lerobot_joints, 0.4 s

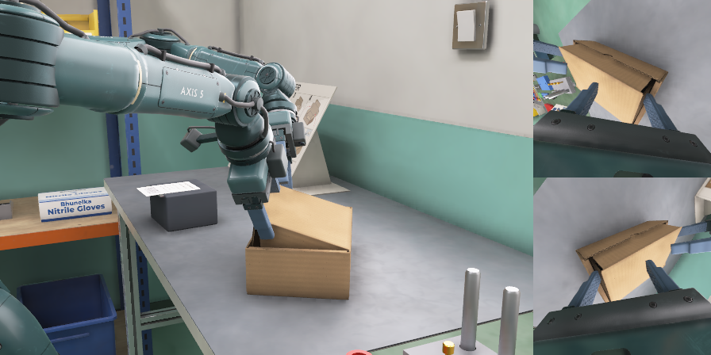R joints 88 28 -99 90 94 -46 68, 532 1 125, 21 53 -82, 10 83 55, 80. L joints 88 44 -99 79 119 -58 20, 556 160 120, 8 -55 -83, 10 84 -54, 80. Torso joints 337. Base. Camera 555 -816 358, -3 97 -22, 100 3 -1
{"right_j1.pos": 88.2, "right_j2.pos": 28.4, "right_j3.pos": -99.4, "right_j4.pos": 90.0, "right_j5.pos": 93.7, "right_j6.pos": -45.6, "right_j7.pos": 68.3, "right_grip.pos": 73, "left_j1.pos": 87.8, "left_j2.pos": 43.5, "left_j3.pos": -99.3, "left_j4.pos": 78.9, "left_j5.pos": 118.8, "left_j6.pos": -58.0, "left_j7.pos": 20.0, "left_grip.pos": 73, "t1.pos": 337.2, "forward.pos": 0.0, "left.pos": 0.0, "turn_left.pos": 0.0}

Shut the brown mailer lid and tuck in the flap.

{"right_j1.pos": 88.7, "right_j2.pos": 27.8, "right_j3.pos": -98.8, "right_j4.pos": 88.0, "right_j5.pos": 98.1, "right_j6.pos": -47.0, "right_j7.pos": 64.8, "right_grip.pos": 72, "left_j1.pos": 88.2, "left_j2.pos": 42.1, "left_j3.pos": -98.7, "left_j4.pos": 76.6, "left_j5.pos": 120.6, "left_j6.pos": -60.8, "left_j7.pos": 19.0, "left_grip.pos": 73, "t1.pos": 337.3, "forward.pos": 0.0, "left.pos": 0.0, "turn_left.pos": 0.0}
